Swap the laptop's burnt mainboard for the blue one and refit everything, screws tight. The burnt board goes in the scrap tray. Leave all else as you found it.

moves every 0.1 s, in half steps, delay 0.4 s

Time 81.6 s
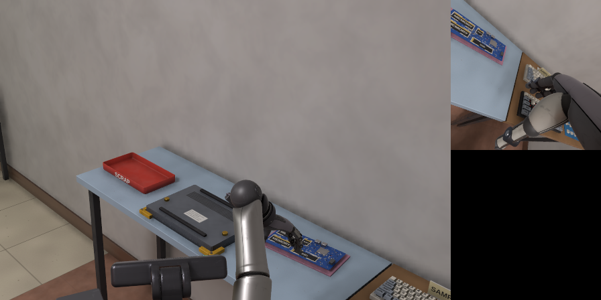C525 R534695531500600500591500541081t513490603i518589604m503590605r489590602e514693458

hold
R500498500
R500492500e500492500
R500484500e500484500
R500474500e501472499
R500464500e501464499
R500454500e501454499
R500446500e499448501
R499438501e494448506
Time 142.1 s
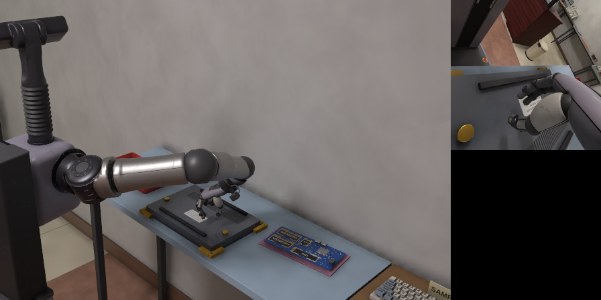C525 R485729627500600500403501524027t512520604i520559605m505559605r492534555e480654565

B505543513
B504533510
B503522506
B501510503
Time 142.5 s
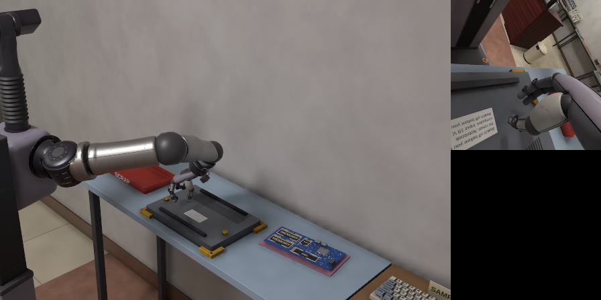C525 R462729650501600500402501519027t512520604i520559605m505559605r492534555e460654587

hold
hold
hold
hold
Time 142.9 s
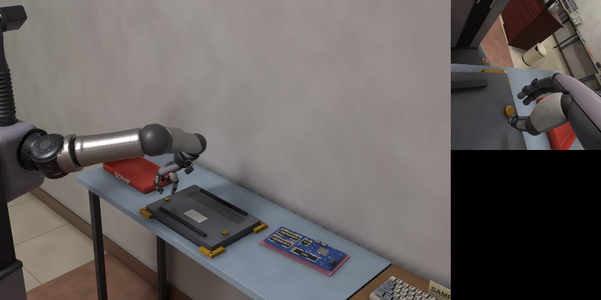C525 R453729659501600499401501517027t512520604i520559605m505559605r492534555e452654596

hold
R496512504
R496526504
R496536504
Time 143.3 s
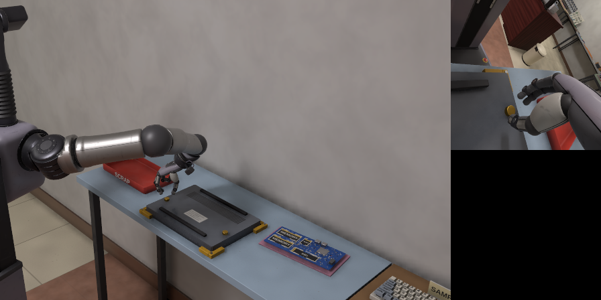C525 R454729658500600500401500517027t512520604i520559605m505559605r492534555e453654595

R497534503
R499524501
hold
R497502500
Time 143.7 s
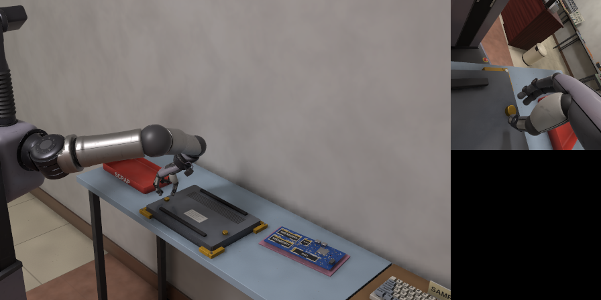C525 R453732659500600500401500517027t512520604i520559605m505559605r492534555e453655597

hold
R497498500500498500500
hold
hold
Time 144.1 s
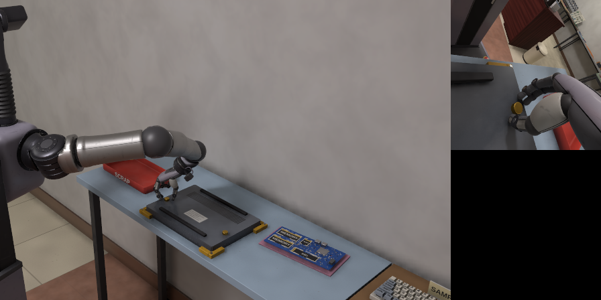C525 R453735659500600500401500517027t512520604i520559605m505559605r492534555e453656598

hold
R500500500500498500500t500504500i500495500m500495500
R500500500500496500500
R500500500500494500500t500504500i500495500m500495500
R500500500500492500500t500504500i500494500m500495500
R500500500500492500500i500494500m500495500
